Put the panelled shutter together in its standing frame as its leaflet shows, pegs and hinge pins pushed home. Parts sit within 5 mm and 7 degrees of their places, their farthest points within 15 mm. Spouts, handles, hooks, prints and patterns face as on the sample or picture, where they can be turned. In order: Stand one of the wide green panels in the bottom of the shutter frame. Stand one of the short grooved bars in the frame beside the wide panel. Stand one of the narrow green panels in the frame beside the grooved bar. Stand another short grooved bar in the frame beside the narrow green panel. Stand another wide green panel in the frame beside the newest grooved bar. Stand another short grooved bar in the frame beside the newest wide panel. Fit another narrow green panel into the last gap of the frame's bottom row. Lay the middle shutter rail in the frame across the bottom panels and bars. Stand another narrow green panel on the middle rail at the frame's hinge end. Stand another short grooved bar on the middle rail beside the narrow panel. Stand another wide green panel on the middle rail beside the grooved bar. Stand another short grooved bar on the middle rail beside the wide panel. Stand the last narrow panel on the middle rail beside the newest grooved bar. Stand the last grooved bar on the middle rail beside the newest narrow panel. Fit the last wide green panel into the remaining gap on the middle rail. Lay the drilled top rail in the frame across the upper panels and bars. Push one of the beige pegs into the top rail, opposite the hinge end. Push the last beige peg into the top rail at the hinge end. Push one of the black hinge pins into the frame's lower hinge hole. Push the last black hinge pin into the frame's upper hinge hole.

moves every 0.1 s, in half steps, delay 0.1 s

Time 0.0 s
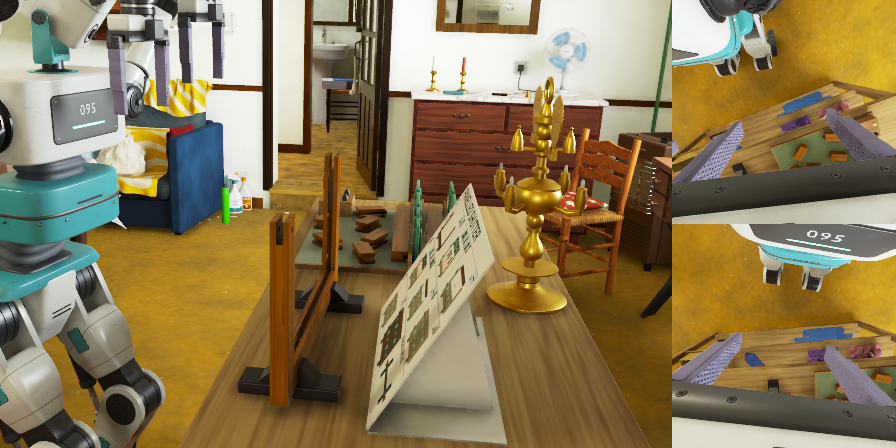C517 R408551595500600500534500594128e367498533 L425543663500600500534500594128e392499726

hold
R500494500 L500494500
R500482500e500482500 L500482500e500482500
R500466500e500464500 L500466500e500464500
R500454500e500456500 L500454500e500456500
R500450500e500456502 L500448500e500456498
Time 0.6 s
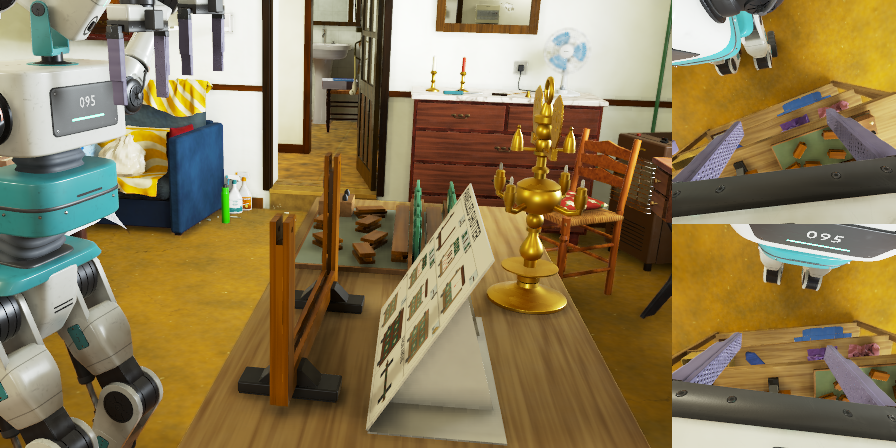C517 R408545595500600500534500594128e367494533 L425537663500600500534500594128e392495726

R500454500e500458502 L500454500e500456498
R500458500e500460500 L500460500e500458500
R500468500e500462498 L500468500e500462502
R500482500e501472496 L500482500e501472504
hold
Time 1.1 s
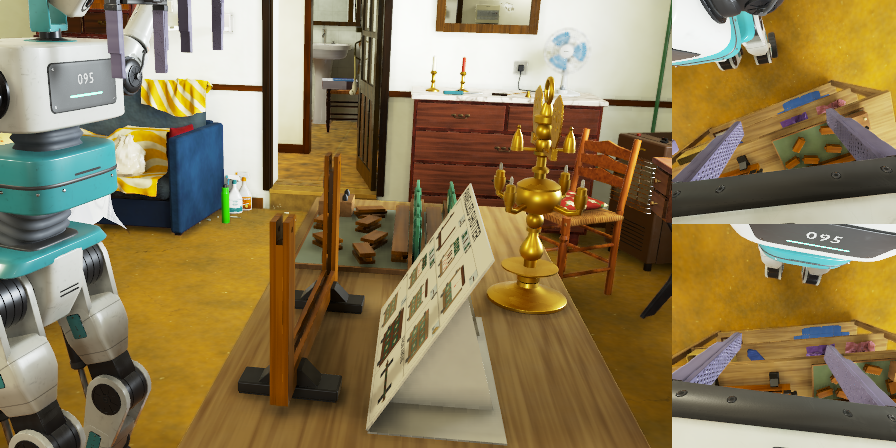C517 R408534595500600500534500594128e367483534 L425526663500600500534500594128e392483726

hold
L500500500
hold
hold
B504500501
B515500504
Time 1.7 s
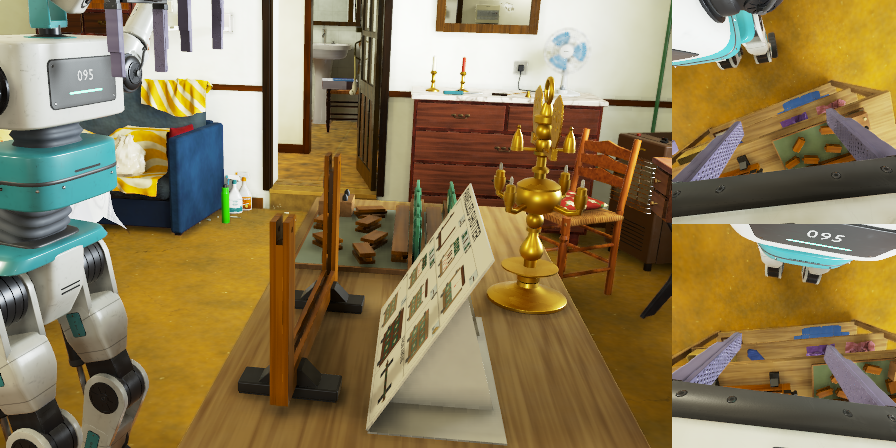C517 R408534595500600500534500594128e367481533 L425526663500600500534500594128e392482726

B528500508
B540500511
B550501513
B557501515
B560501516
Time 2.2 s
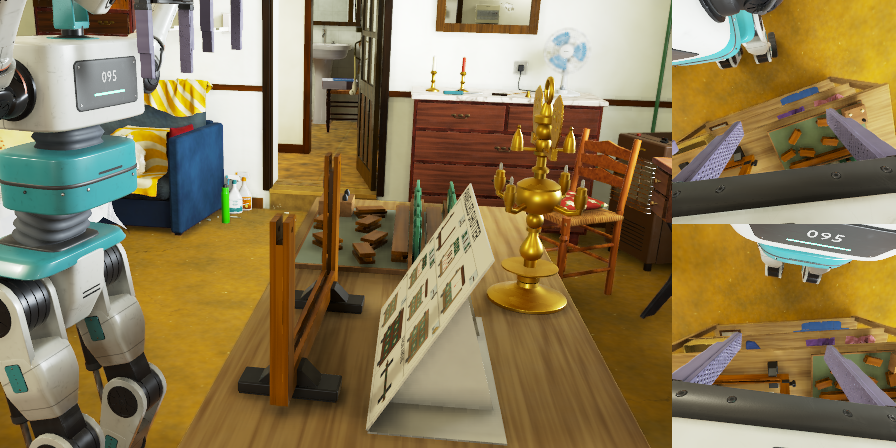C517 R425534591500600500531500595128e386481529 L440526661500600500531500595128e405482723

B561501516
B559501516
B554501515
B546500513
B536500510
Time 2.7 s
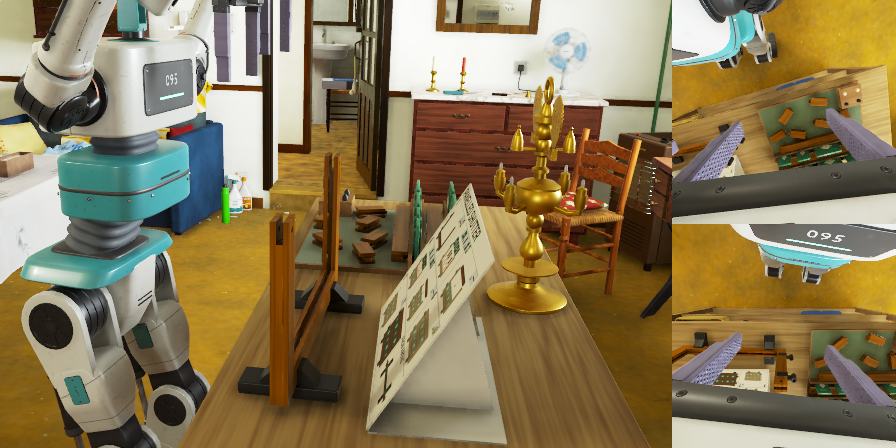C517 R458534586500600500525500597128e423481521 L469526656500600500525500597128e430482716

B525500507
B512500503
hold
hold
hold
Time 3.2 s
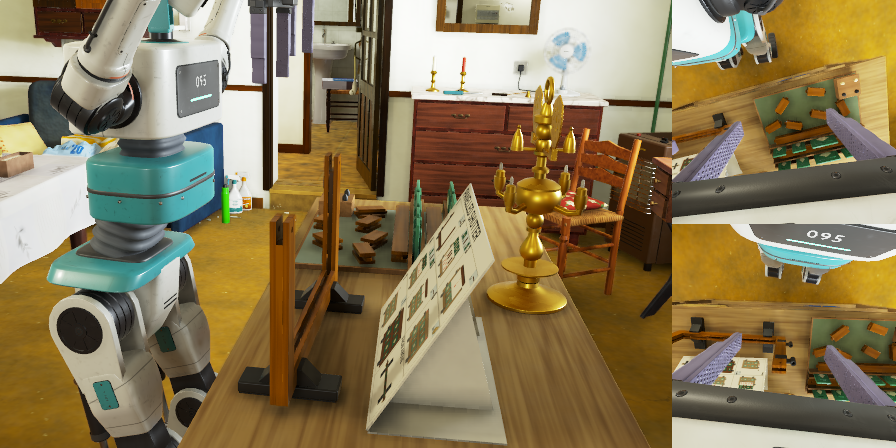C517 R470534585500600500523500597128e436481519 L480526655500600500523500597128e439482714

hold
hold
hold
hold
hold
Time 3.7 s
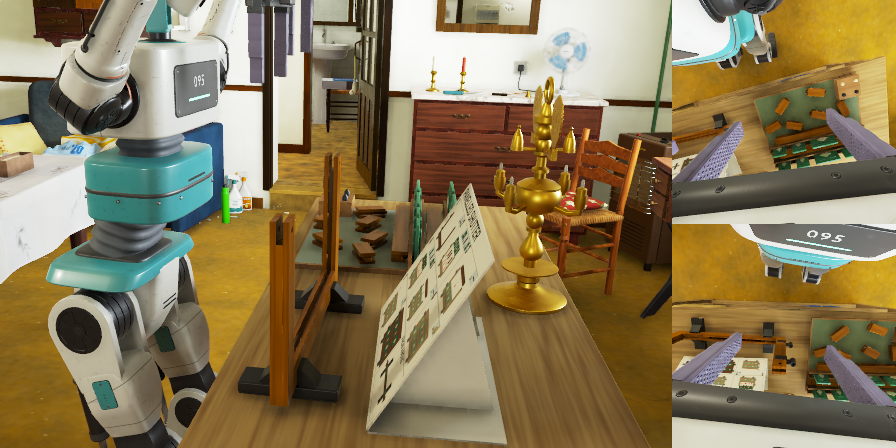C517 R470534585500600500523500597128e436481519 L479526655500600500523500597128e439482714

L502500502500498500500
L503498504498496500500
L507494509494492499500
L512492516492488497500e488508513
L515490520490486497500e482508516
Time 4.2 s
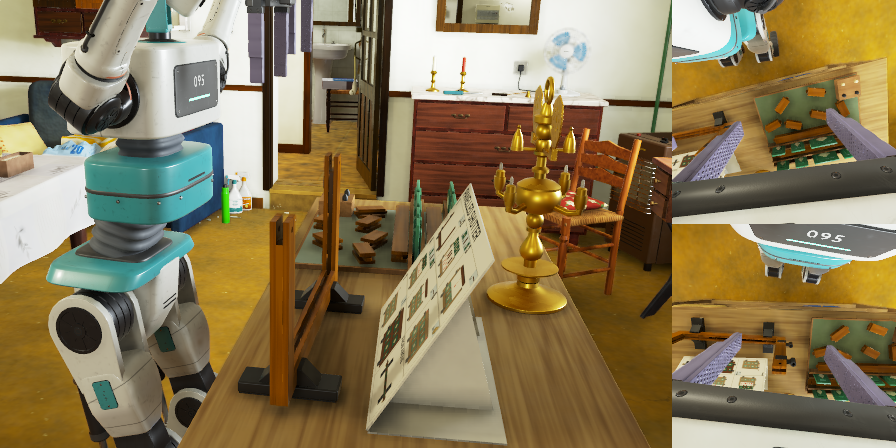C517 R470534585500600500523500597128e436481519 L480525656500600498520502598128e439483715

L517488524488484496500e481512518
L520488531486480498500e483518522
L523488537484476498500e480522526
L526488544482474498500e478526529
L526488548480472497500e478530531
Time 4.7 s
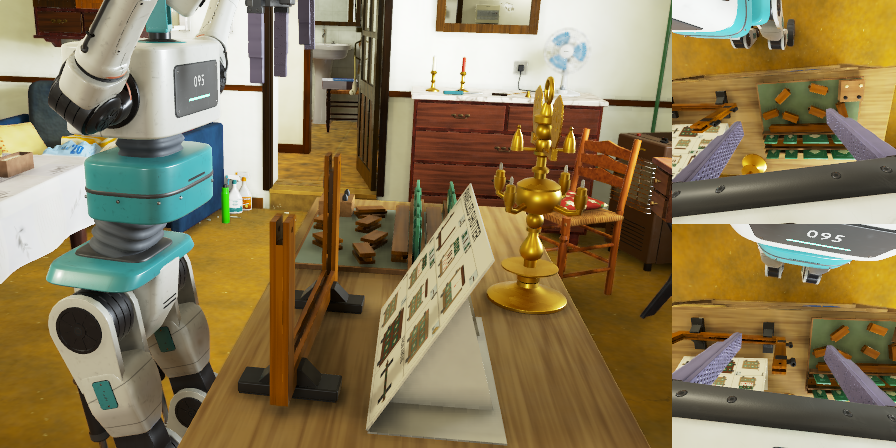C517 R470534585500600500523500597128e436481519 L485522664504599486503514599128e434487721

L527492552478470499500e478534531
L531496559476468501500e479540534
L530500563474468501500e481544534
L530506564471468502500e484548532
L532512565471466504500e488552531
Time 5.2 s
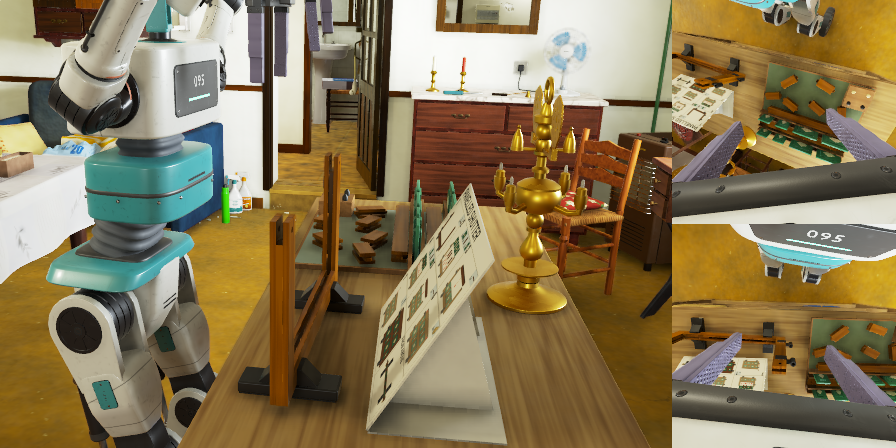C517 R470534585500600500523500597128e436481519 L493520679512593465475537590128e428498730

L534520565471468506500e494554529
L536530565471470508500e498558528
L536538559470470512500e505560525
L537546553470472514500
L540554546472474516500e516562518
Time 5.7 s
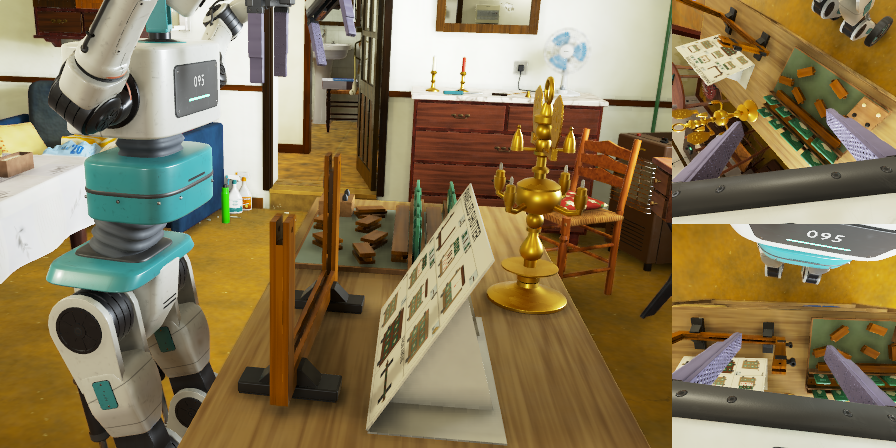C517 R470534585500600500523500597128e436481519 L502527697519580444448557563128e427514739

L544560536474478517500e524558513
L545566526475480519500e531558510
L546570516477482521500e540552505
L550570505481486522500e544544500
L549572494485488524500e549542498
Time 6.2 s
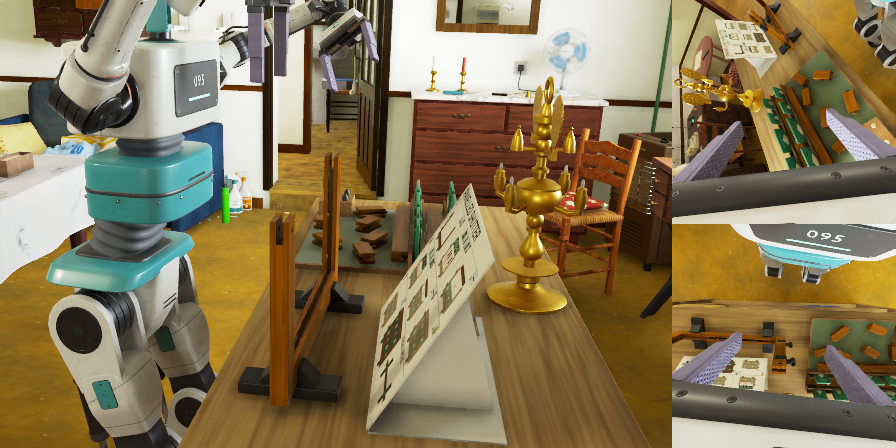C517 R470534585500600500523500597128e436481519 L514544706520566428427560534128e434531742

L550568487489490523500e549534494
L549564480493490523500e552528489
L548562476497492524500e552524485
Re500498498 L546556472499494520500e553514483
Re500502500 L544550472504494519500e551504481
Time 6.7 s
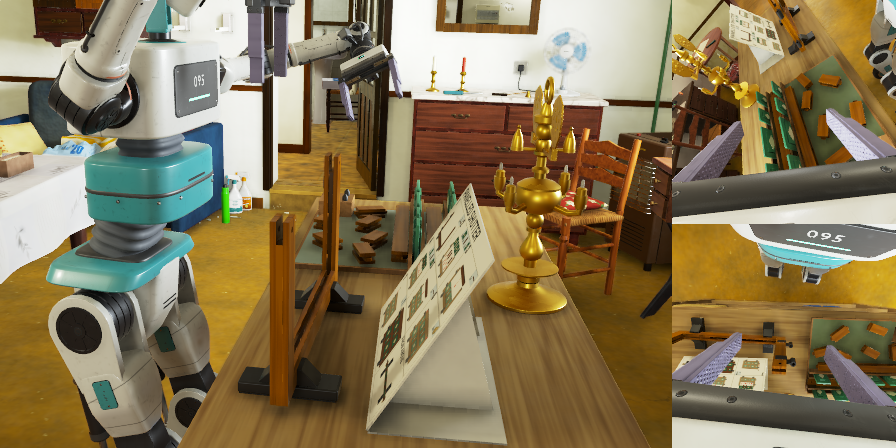C517 R470534585500600500523500597128e436481519 L528562702513562422413544521128e448540740

L542540473508494519500e551498479
Re500498500 L539538477512494518500e548490476
L537534483514494514500e542484475
Re500502500 L536522489515494512500e539480477
L533516492517492510500e535476476
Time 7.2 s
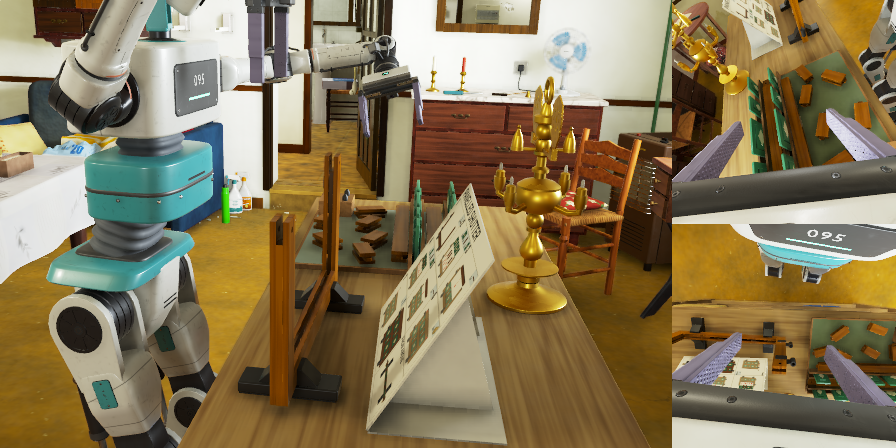C517 R470534585500600500523500597128e436481519 L540573695506569428406527519128e462539733

L531510498519492509500e529474478
L528504504519492507500e529470478
L527500510518492504500e523470479
L524494513518490502500e520472483
L522492515518490502500e514474484
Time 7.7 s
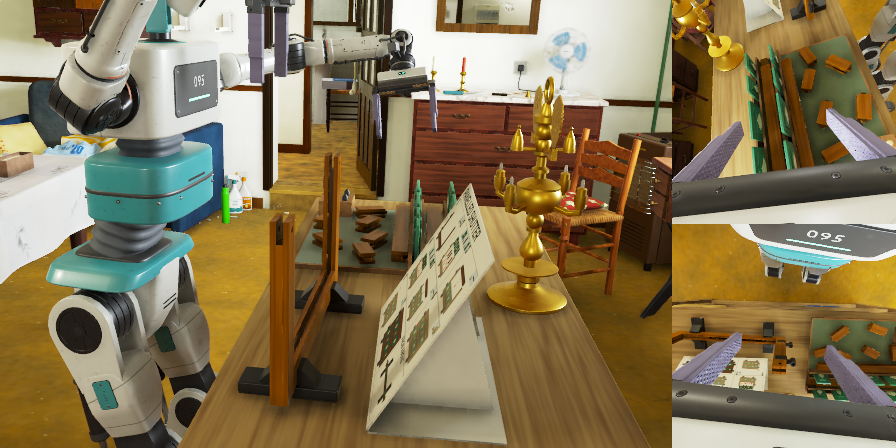C517 R470534585500600500523500597128e436481519 L548576696504580440403517515128e471531727

L520488517516492502500e513472481
L518488519514492500500e512472485
L514488518514492500500e506476489
L512488516512494500500e501482490
L510488513508494499500e503484492
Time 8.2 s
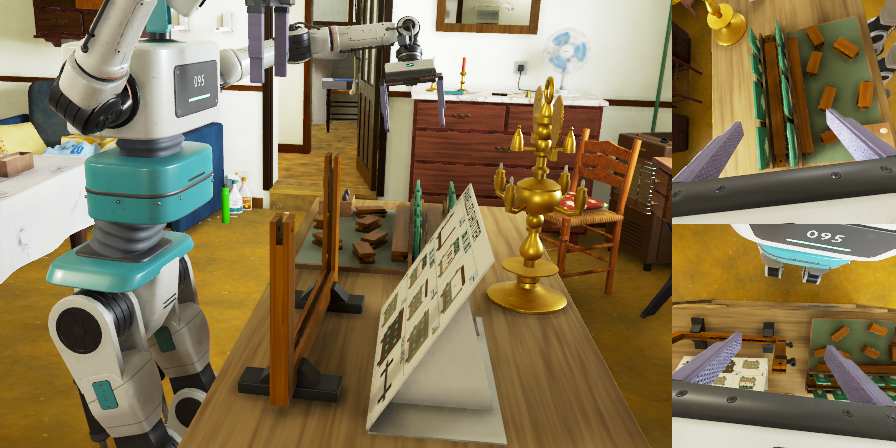C517 R470534585500600500523500597128e436481519 L553573700507588453401513509128e474524722

L507490511506496499500
L503492506504498499500
L501498504
L502500502502500500500
L500500500
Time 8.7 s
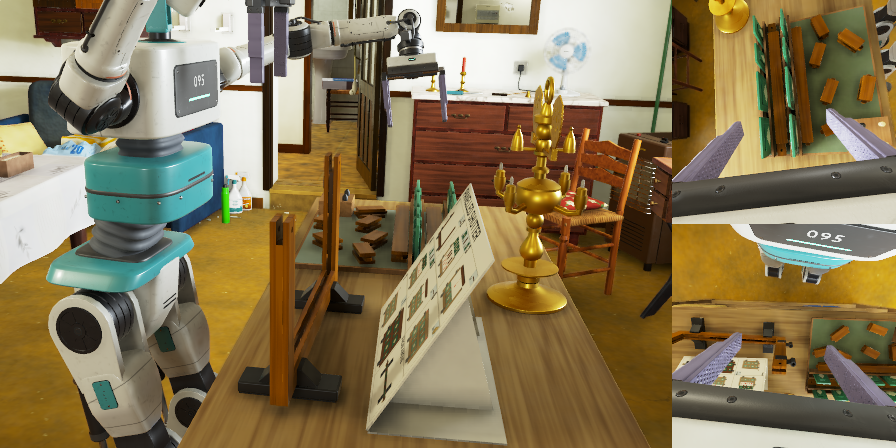C517 R470534585500600500523500597128e436481519 L555570703509590458401513507128e475521721

hold
hold
R514504498502500498460 L500500500500500500460
R535508495504498497460 L500500500500500500460
R558514490508498497460 L500500498500500500460
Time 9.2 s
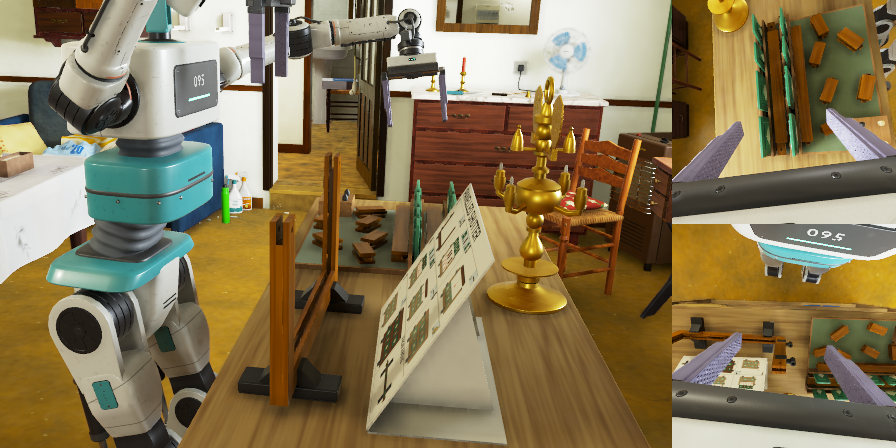C517 R471534585501600501523499597128e437482519 L555570703509591459401513507128e475521721

R579520486511498495460e524524489 L500500500500500500460
R591522486511496493460 L502500500500500500460
R593522486511496491460 L500500500500500500460
R585520485511498491460 L500500500500500500477
R572518487511498493480 L500500500
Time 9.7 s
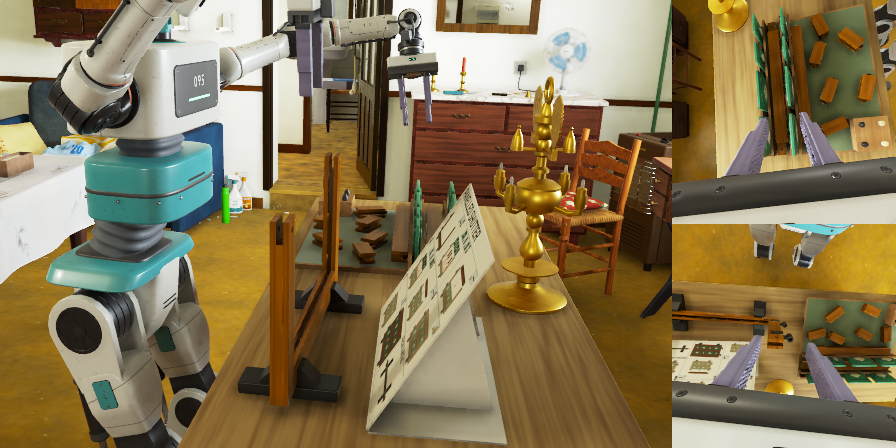C517 R492539582505599510520489597058e444489516 L555570703509591459401513507039e475521721

R554512491507498495500
R535508495505500495500e506506501
R516504498503500496500
hold
hold
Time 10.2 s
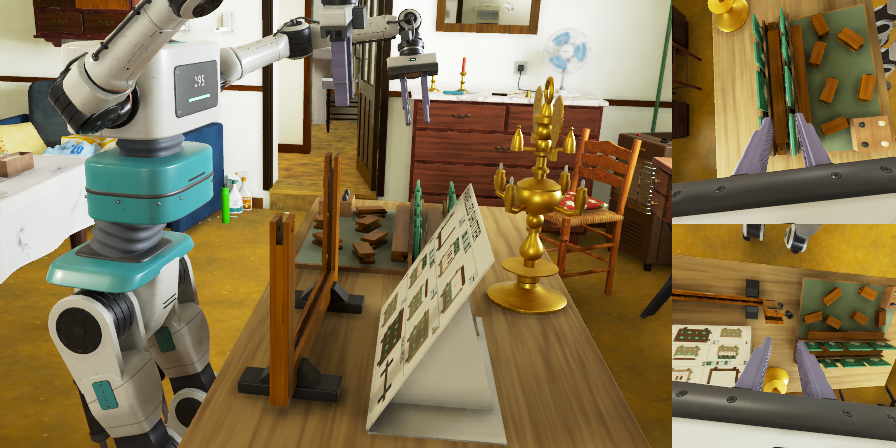C517 R505542579509598517518482597038e448494516 L555570703509591459401513507035e475521721

hold
hold
L501518494497500504500
L502538488497502506500
L504564482495504507500
L505584476493504509500
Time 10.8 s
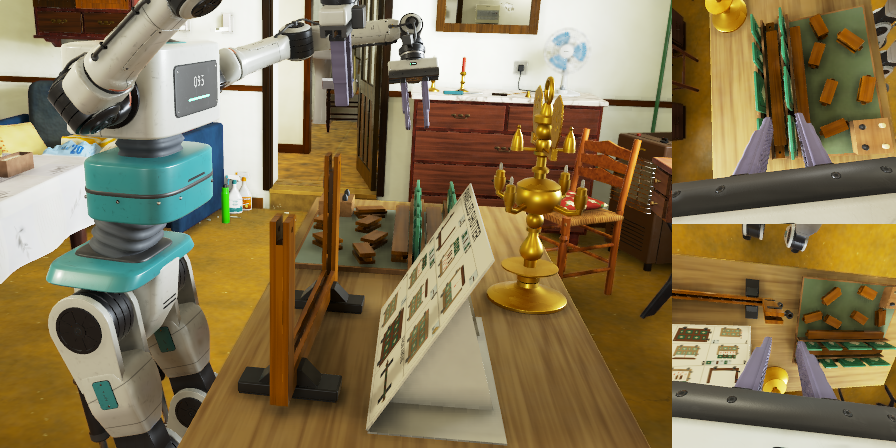C517 R505542579509598517518482597038e448494516 L555574702507590458401511507035e476523720

L506596471492504511500
L506596469492504511500
L504590472493504509500
L501578474495502507500
L501558478497502506500
